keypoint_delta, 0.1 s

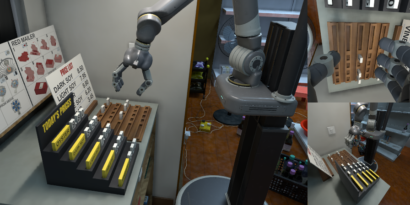R -82 436 973, -26 96 4, -95 -27 13, 64, tips 0 -45 176, 30 42 178, 0 43 178, -30 43 178. Base. Camera 1541, 2 46 89, 100 -4 0

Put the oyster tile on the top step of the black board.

R499500500498498500506502499t500500500i500500500m500500500r500500500 B500500500
